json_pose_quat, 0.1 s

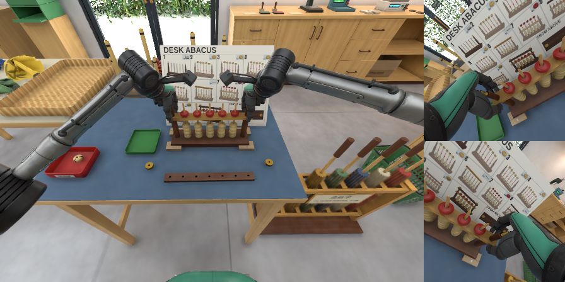R 601 -118 126, -1 0 -100, 100 0 -1, 27, tips 14 25 125, 23 67 125, 6 67 125, -10 43 56, -22 42 51. L 598 137 125, -1 0 -100, -100 0 1, 27, tips 15 -24 124, 24 -66 126, 7 -66 125, -10 -43 56, -22 -42 51. Base. Camera 159 0 474, 67 0 -74, 0 -100 0
{"right": {"position": [0.601, -0.118, 0.126], "rotation": [0.002, -0.706, -0.708, 0.004], "gripper": 0.027, "thumb": [0.014, 0.025, 0.125], "index": [0.023, 0.067, 0.125], "middle": [0.006, 0.067, 0.125], "ring": [-0.010, 0.043, 0.056], "little": [-0.022, 0.042, 0.051]}, "left": {"position": [0.598, 0.137, 0.125], "rotation": [0.005, 0.707, -0.707, -0.004], "gripper": 0.027, "thumb": [0.015, -0.024, 0.124], "index": [0.024, -0.066, 0.126], "middle": [0.007, -0.066, 0.125], "ring": [-0.010, -0.043, 0.056], "little": [-0.022, -0.042, 0.051]}, "base": [0.000, 0.000, 0.000]}

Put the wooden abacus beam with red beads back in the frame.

{"right": {"position": [0.599, -0.141, 0.129], "rotation": [0.001, -0.706, -0.708, 0.004], "gripper": 0.031, "thumb": [0.014, 0.023, 0.125], "index": [0.023, 0.069, 0.125], "middle": [0.006, 0.070, 0.125], "ring": [-0.010, 0.043, 0.055], "little": [-0.021, 0.042, 0.051]}, "left": {"position": [0.597, 0.161, 0.130], "rotation": [0.004, 0.708, -0.706, -0.005], "gripper": 0.031, "thumb": [0.015, -0.022, 0.124], "index": [0.024, -0.068, 0.126], "middle": [0.006, -0.068, 0.125], "little": [-0.021, -0.041, 0.051]}}
